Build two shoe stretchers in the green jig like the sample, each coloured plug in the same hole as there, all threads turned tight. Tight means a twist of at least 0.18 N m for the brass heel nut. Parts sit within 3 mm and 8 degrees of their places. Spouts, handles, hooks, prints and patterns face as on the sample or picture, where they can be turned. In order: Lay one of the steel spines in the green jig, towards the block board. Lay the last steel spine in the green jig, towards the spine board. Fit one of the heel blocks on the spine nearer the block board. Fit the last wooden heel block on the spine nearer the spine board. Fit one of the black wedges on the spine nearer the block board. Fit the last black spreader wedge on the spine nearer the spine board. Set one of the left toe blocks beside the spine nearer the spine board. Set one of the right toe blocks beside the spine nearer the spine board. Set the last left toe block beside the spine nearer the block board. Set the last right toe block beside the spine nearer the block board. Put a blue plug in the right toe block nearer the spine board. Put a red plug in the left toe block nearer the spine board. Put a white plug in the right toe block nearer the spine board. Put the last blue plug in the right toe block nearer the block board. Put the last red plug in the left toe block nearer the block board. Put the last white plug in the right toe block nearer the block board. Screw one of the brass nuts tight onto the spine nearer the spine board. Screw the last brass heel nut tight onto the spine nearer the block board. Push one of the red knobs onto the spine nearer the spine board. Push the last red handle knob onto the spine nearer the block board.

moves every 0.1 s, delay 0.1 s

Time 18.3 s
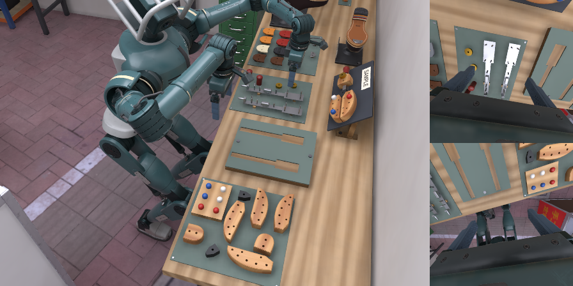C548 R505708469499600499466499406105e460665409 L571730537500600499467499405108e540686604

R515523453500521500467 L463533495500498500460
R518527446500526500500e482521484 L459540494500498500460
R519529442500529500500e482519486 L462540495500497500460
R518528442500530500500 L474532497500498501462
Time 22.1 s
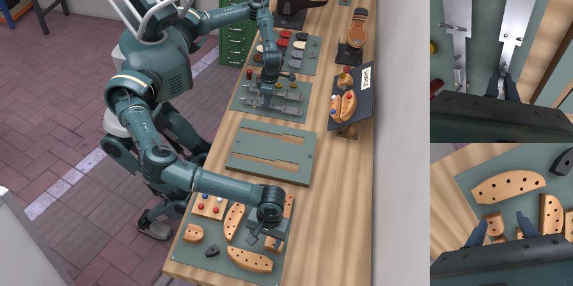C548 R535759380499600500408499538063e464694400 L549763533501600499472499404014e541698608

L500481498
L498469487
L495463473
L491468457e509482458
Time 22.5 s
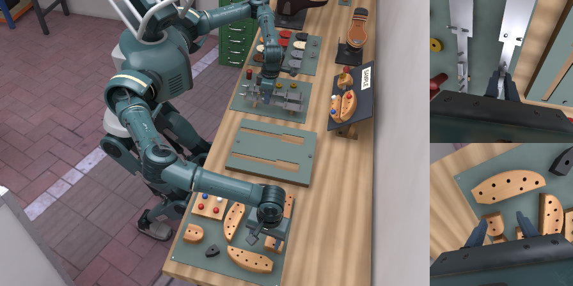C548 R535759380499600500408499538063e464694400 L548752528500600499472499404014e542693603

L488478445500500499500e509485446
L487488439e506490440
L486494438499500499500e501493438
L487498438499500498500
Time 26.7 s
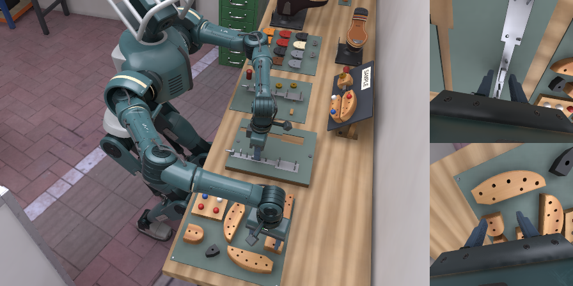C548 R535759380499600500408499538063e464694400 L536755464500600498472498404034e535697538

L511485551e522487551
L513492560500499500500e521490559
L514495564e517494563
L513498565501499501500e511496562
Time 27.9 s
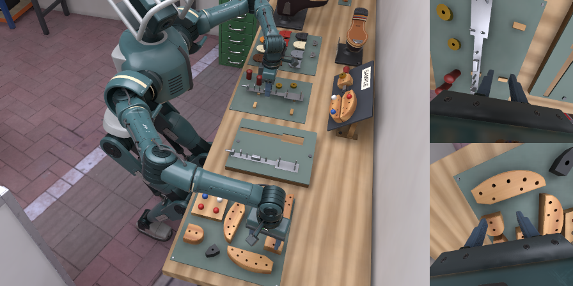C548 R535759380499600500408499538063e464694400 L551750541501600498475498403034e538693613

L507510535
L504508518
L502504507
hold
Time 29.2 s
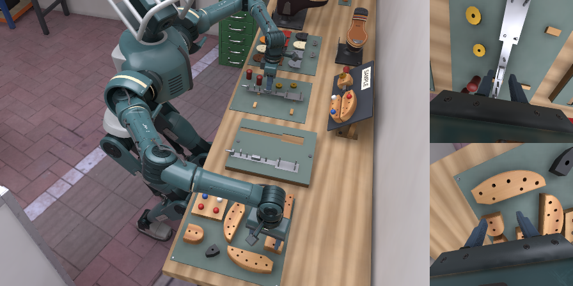C548 R535759380499600500408499538063e464694400 L553756554501600499475499403034e530698626

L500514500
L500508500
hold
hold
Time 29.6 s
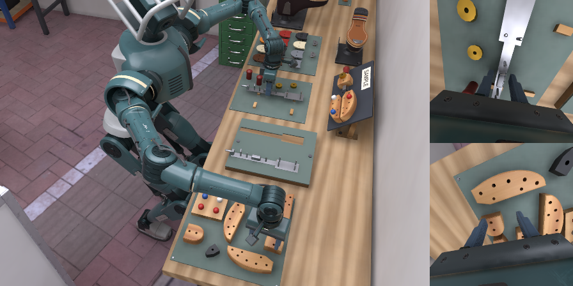C548 R535759380499600500408499538063e464694400 L553763554501600499475499403034e531700626

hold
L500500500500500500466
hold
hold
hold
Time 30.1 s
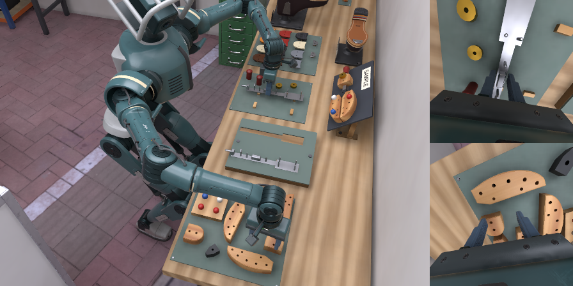C548 R535759380499600500408499538063e464694400 L553763554501600499475499403017e531700626

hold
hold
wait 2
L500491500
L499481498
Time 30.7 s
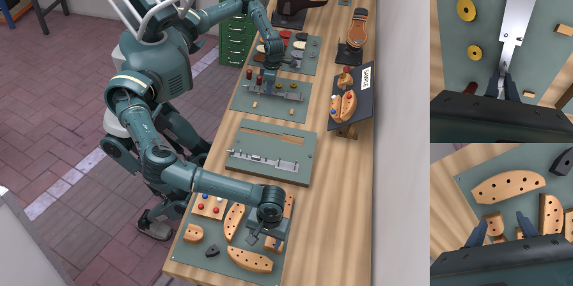C548 R535759380499600500408499538063e464694400 L553763554501600499475499403014e531700626

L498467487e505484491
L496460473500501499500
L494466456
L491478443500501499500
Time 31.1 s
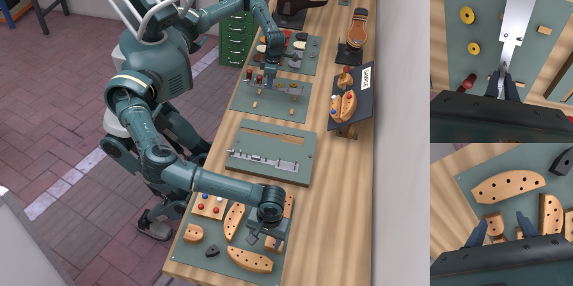C548 R535759380499600500408499538063e464694400 L552751548501600499475499403014e533695622

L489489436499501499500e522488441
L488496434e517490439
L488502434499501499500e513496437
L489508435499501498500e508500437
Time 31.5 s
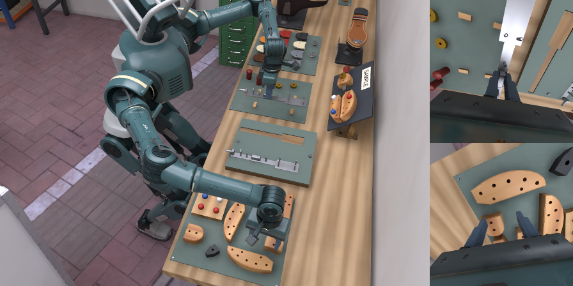C548 R535759380499600500408499538063e464694400 L548745519501600499474499404014e544689591

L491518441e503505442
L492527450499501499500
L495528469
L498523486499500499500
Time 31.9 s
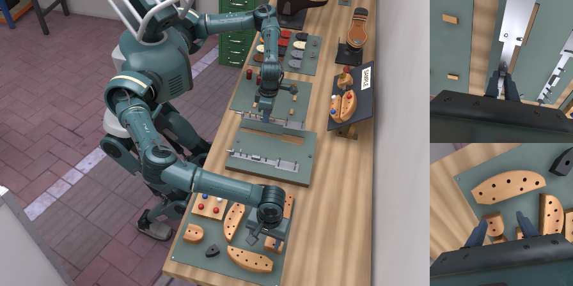C548 R535759380499600500408499538063e464694400 L544754495503600499472499404014e545694570

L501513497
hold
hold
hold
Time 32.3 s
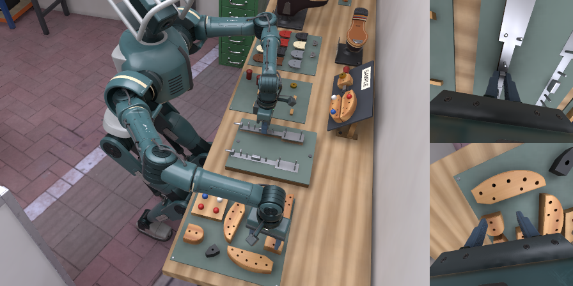C548 R535759380499600500408499538063e464694400 L544758493503600498472499404014e545695569

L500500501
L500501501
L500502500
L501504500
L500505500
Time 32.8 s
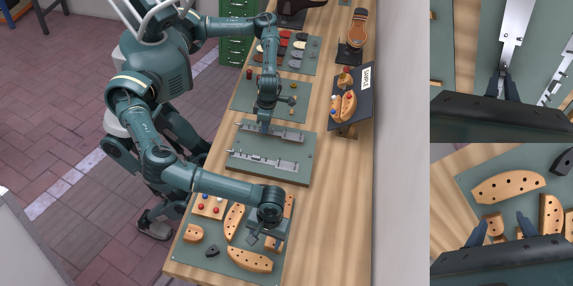C548 R535759380499600500408499538063e464694400 L544759493503600498472499404014e545696569

L500504500
L500503500500500501500
L500502500500500502500
L500502500500500502500
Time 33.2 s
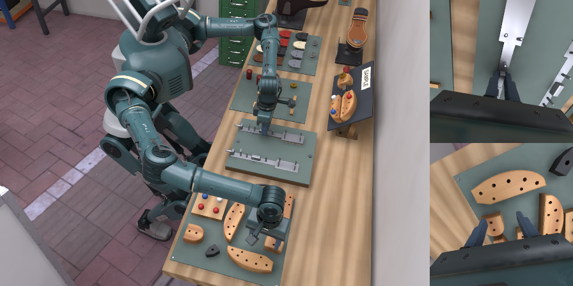C548 R535759380499600500408499538063e464694400 L544761493502600498473499404014e546697569

hold
hold
R500499500
R502494501500499500500
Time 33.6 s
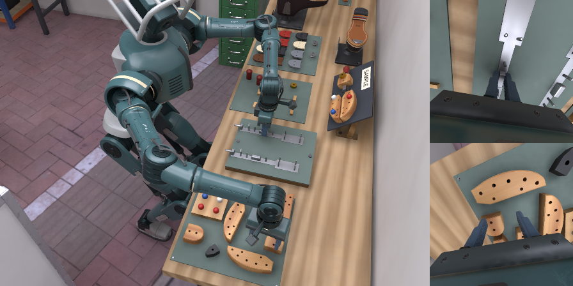C548 R535759380499600500408499538063e464694400 L544762493500600498473498404014e546698569

R505489501500498500500
R514491503500497500500
R522497505500497500500
R518506504500497500500 L500500500500500500500
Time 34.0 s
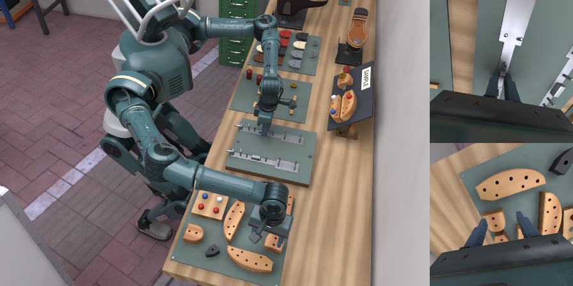C548 R538756380499600500407499536063e467693402 L544762493501600498472498404014e546698569

R509511502
R503508500499499500500
hold
hold
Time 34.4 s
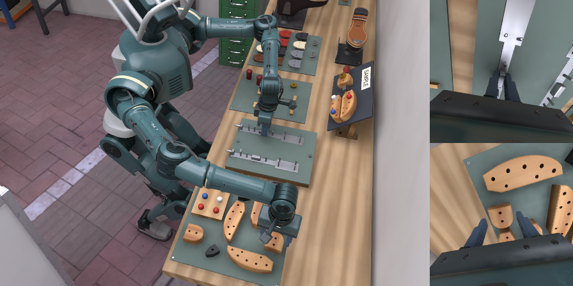C548 R543759382499600500406499533063e472695405 L544762493500600498472498404014e546698569

hold
R500503500
R500508500
R499515500
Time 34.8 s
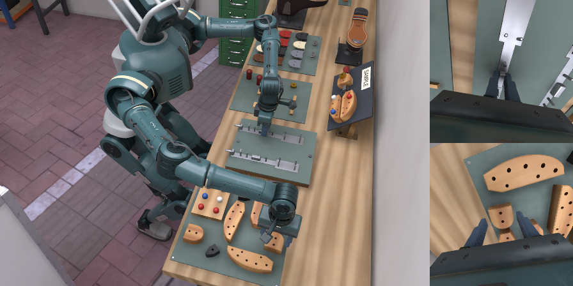C548 R543760382499600499406499533063e472696405 L544762493500600498472498404014e546698569

R500518500
R500513500
hold
hold
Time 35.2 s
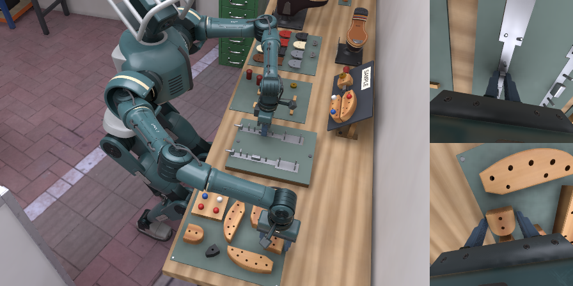C548 R543766382499600499406499533063e473698405 L544762493500600498472498404014e546698569

hold
R500500500500500500479 L500500500500500500523
hold
hold
hold
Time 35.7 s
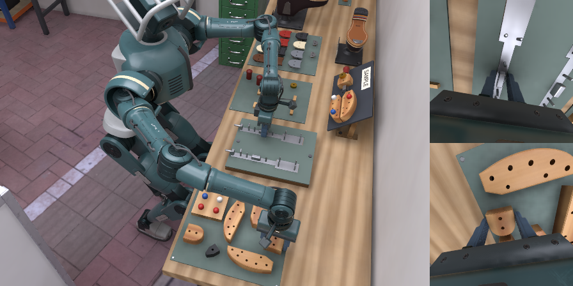C548 R543766382499600499406499533053e473698405 L544762493500600498472498404029e546698569

hold
hold
R500492500 L500495500
R500479500 L500485500
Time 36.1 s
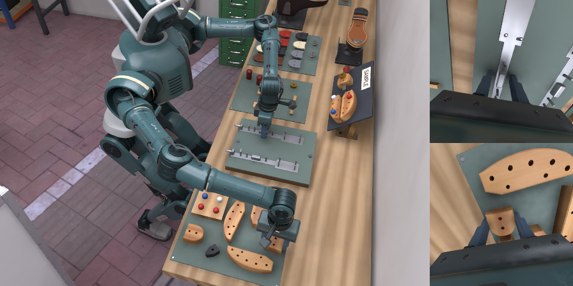C548 R543765382499600499406499533052e473698405 L544761493500600498472498404037e546698569

R498466508501495500500 L502477507
R495458523501485500500 L506475520
R492462540500475500500 L512479536e501487536
R489473555500468500500e478481493 L516485550e499491549
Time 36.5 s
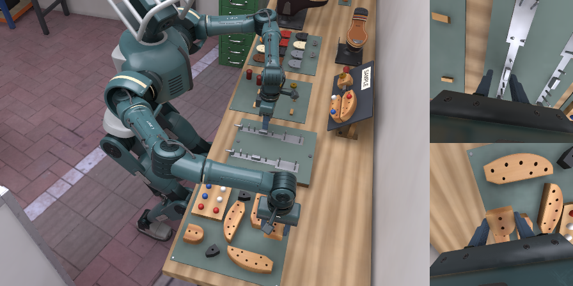C548 R542751388499600500402500518052e469692403 L546753499501600498472498404037e546694573

R486485565500464500500e482486495 L518492558e497497556
R485493568500462500500e488491497 L519496561e492500558
R485497569501461501500 L520498562501500500500e488502555
R486499569501460501500 L520500561e484504553
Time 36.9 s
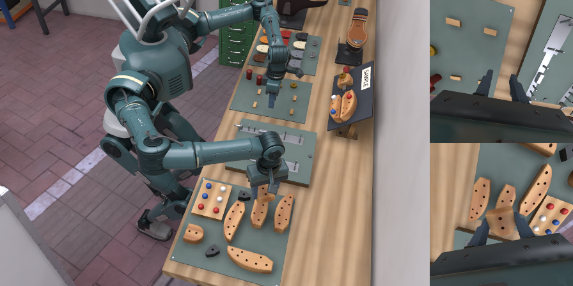C548 R535745415500600499406500465052e462686401 L553749524501600498472498404037e544692597

R486501570501460501500 L519502561e480506552
R486502570501461501500 L519505561e478508547
R486505568501464500500 L518509558e477508541
R487509567501467500500 L517516555501500500500
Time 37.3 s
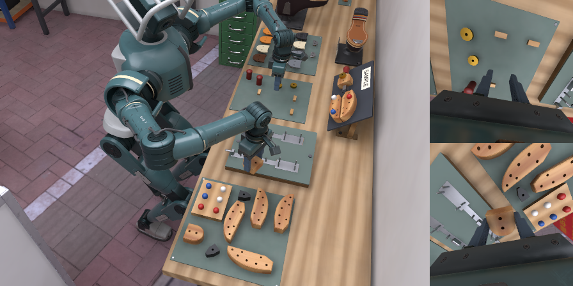C548 R527745449500600499446499416052e467683404 L562751554501600498472499404037e532695624

R489512554500474501500 L513520542
R493515536500482501500 L508520524
R497512518501490500500 L504514509
R498506506 L501507502
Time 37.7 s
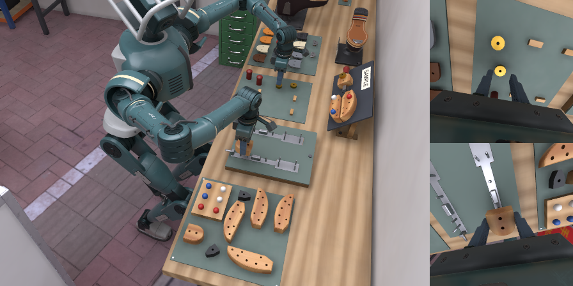C548 R524751465499600499473499404052e475684409 L566759566501600499472499404037e527699631

hold
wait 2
R501501500
R501502500
R501503500
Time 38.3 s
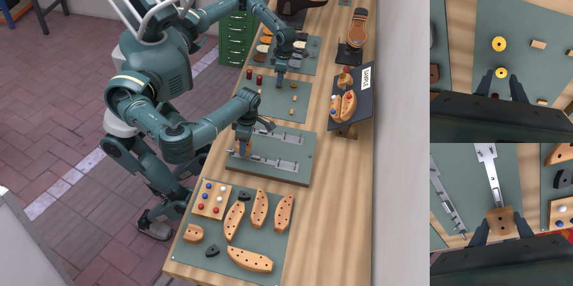C548 R523751465499600500473500404052e475685409 L566759566501600499472499404037e527699631

R501504500
R500505500
R500506500
R500506500
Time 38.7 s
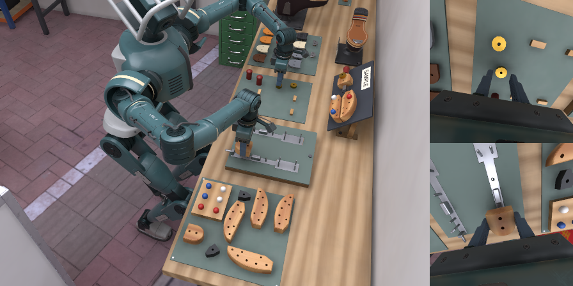C548 R524753465499600500473500404052e476685409 L566759566501600499472499404037e527699631

R500506500
R500506500
R500506500
R500505500
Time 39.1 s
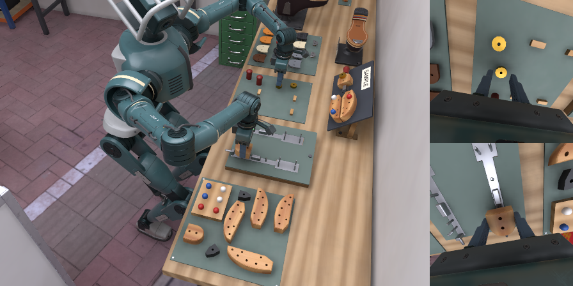C548 R524756465499600500473500404052e476687409 L566759566501600499472499404037e527699631

R500505500
R500506500
R500506500
R500505500
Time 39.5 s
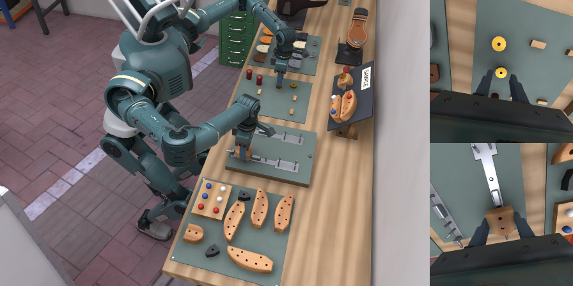C548 R524758465499600500473499404052e477688409 L566759566501600499472499404037e527699631

R500505500
R500506500
R500506500
R500504500
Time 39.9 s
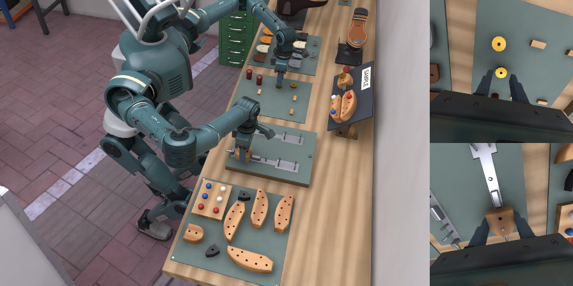C548 R524760465499600500473500404052e477689409 L566759566501600499472499404037e527699631

R500502500
hold
hold
R500500500
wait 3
R500500500500500500511
hold
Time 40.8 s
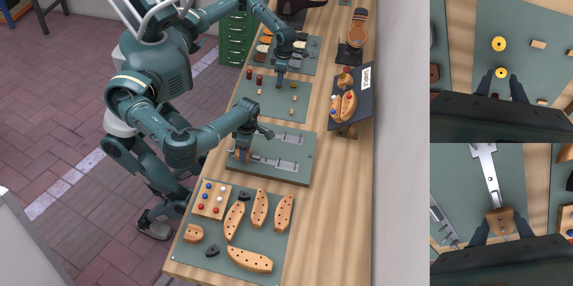C548 R524761465499600500473500404052e477689409 L566759566501600499472499404037e527699631

hold
hold
R500497500
R500486500
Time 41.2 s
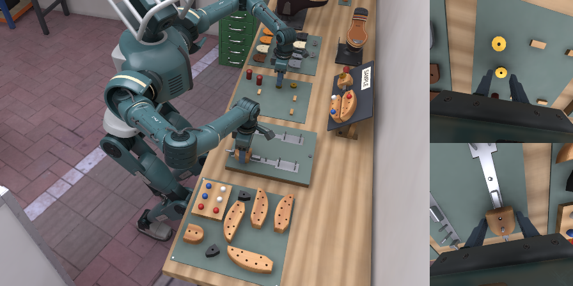C548 R524761465499600500473500404063e477689409 L566759566501600499472499404037e527699631

R498476496500504500500
R492473486500516500500
R485476474500529500500
R479482464500540500500e460492481
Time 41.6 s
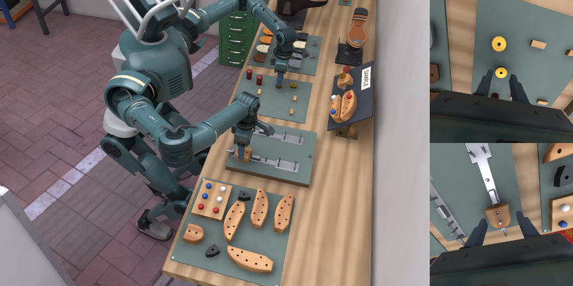C548 R522753463499600500463499407063e473686407 L566759566501600499472499404037e527699631

R476489459500545500500
R476494458500547500500
R477497460500547500500
R477499461500547501500
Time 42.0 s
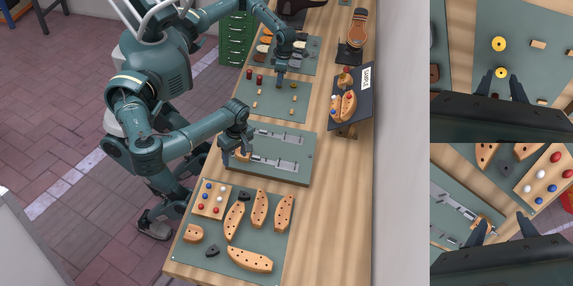C548 R513747446500600500415500447063e455686399 L566759566501600499472499404037e527699631

R478499462500547500500
R479500462500547500500e460510494
R479501463500547501500e462510496
R479500463500547501500e465513498
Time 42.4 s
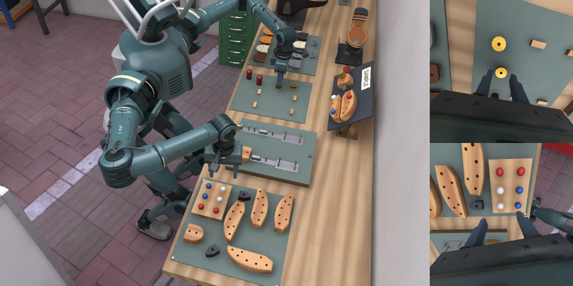C548 R503747427500600500403500524063e433692394 L566759566501600499472499404037e527699631

R478501463500547500500e466516500
R478502462499547500500
R478504462500546501500
R477506461500546501500
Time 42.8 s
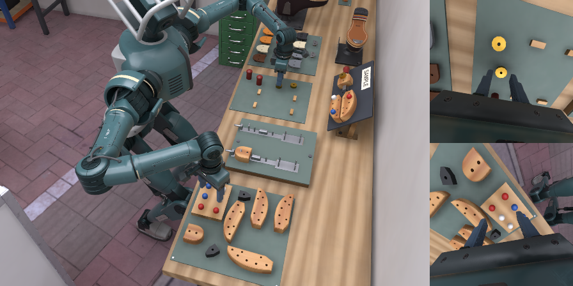C548 R495747413500600500435500576063e422697394 L566759566501600499472499404037e527699631

R477510460500546500500
R477517461500545500500
R480522466500540501500
R488522478499529501500
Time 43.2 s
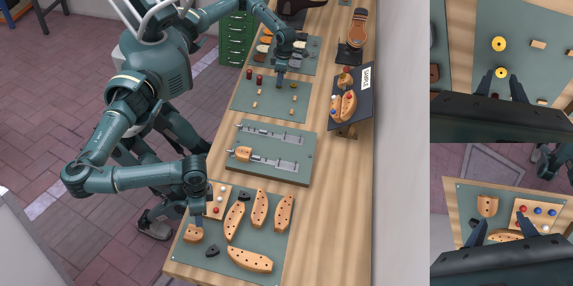C548 R486752396500600501498499600063e411704396 L566759566501600499472499404037e527699631

R495518490499518500500
R498510497
R500503500500502500500
hold
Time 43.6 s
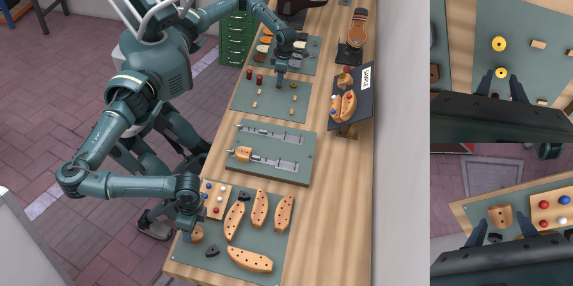C548 R482759389500600501528500596063e407706397 L566759566501600499472499404037e527699631

hold
R500503500
R501508500
R501514500499500500500
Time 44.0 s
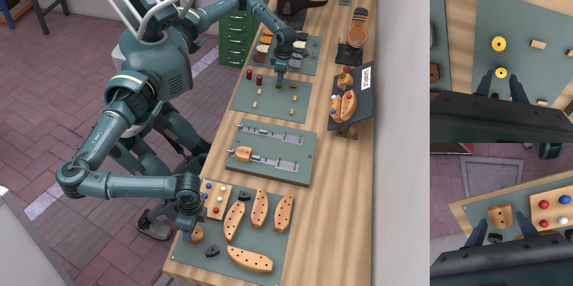C548 R482760390500600501528500596063e408706397 L566759566501600499472499404037e527699631

R500517500
R500512500
hold
hold
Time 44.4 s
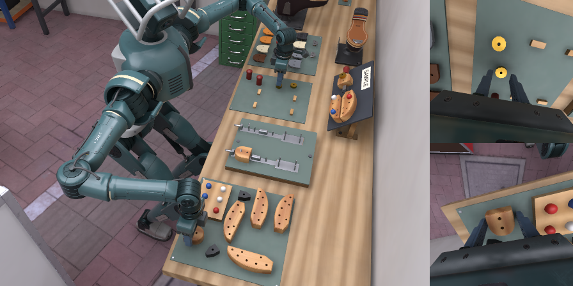C548 R482766390499600500528500596063e408706397 L566759566501600499472499404037e527699631

hold
R500500500500500500479
hold
hold
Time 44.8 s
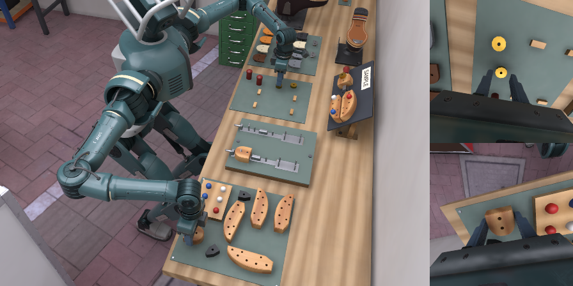C548 R483766390500600500528500596054e408706397 L566759566501600499472499404037e527699631

hold
R500492500
R500478500
R503466507500492500500
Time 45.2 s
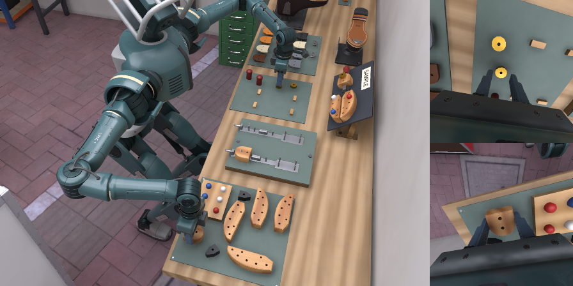C548 R483763390500600500528500596052e408706397 L566759566501600499472499404037e527699631

R509460520500479500500
R518464535500468500500
R525474548500460500500
R528485555500455501500e534479493
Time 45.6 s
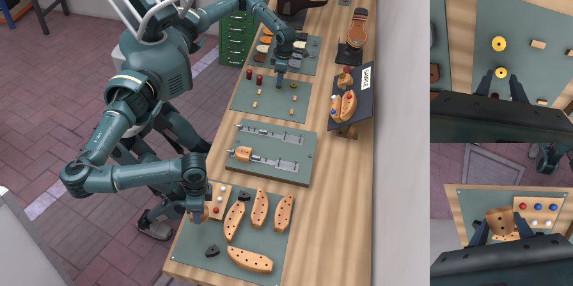C548 R489747404500600499485501599052e415702395 L566759566501600499472499404037e527699631

R528492558500453500500e538474495
R529496558501451500500
R528499556501451500500
R528500555501451500500
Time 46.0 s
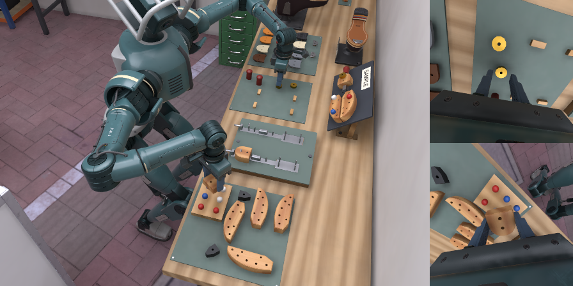C548 R499745425499600499429500571052e428693394 L566759566501600499472500404037e527699631

R527500554501452500500e552480509
R527500554501451500500e554481514
R527500554501451499500e554485518
R528500554501451499500
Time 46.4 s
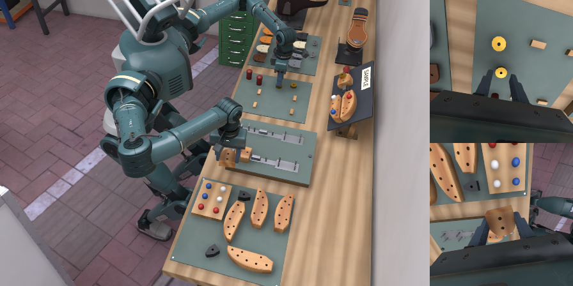C548 R510745449499600499400499505052e451684398 L566759566501600499472500404037e527700631

R528501555501451500500
R529501558500452500500
R530502559500452499500e554498539
R530505559501454499500e550501543
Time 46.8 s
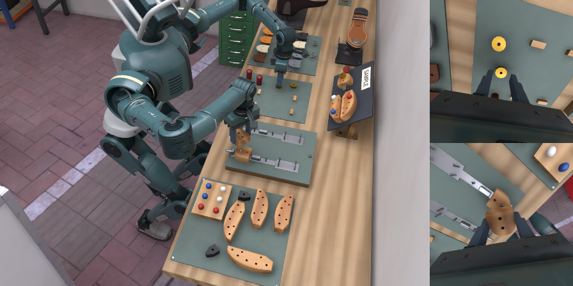C548 R521745473499600499422499438052e475681410 L566759566501600499472500404037e527699631

R528508557501459500500
R523511546500467500500
R515514528500478499500
R508512513501488499500
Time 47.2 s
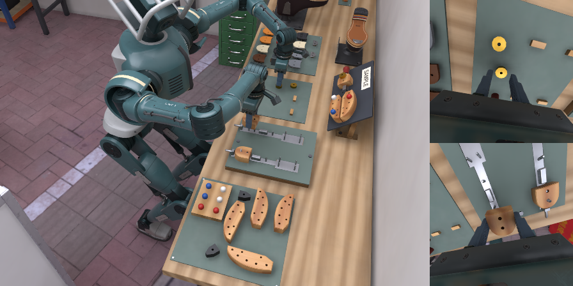C548 R531749495499600499467499405052e494683429 L566759566501600499472499404037e527699631

hold
R501501501
hold
hold
R500500499
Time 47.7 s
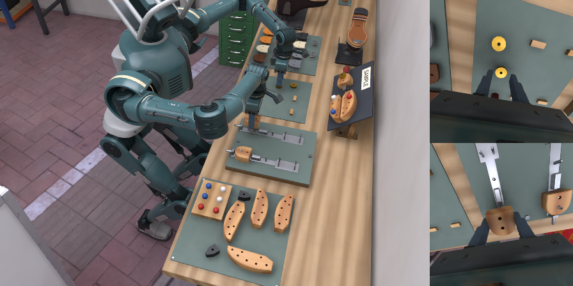C548 R533751497500600500474500404052e497686432 L566759566501600499472499404037e527699631

R499501499
R499503499
R500505500
R500506500
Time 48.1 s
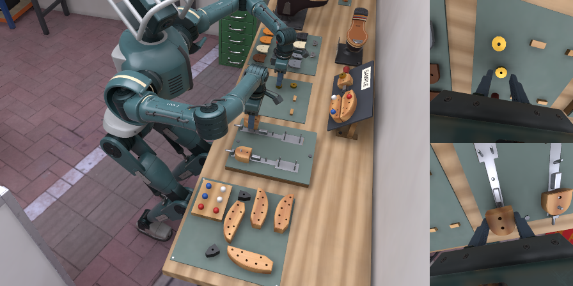C548 R532752497500600500473500404052e497686431 L566759566501600499472499404037e527699631

R500506500
R500505500
R500505500
R500506500
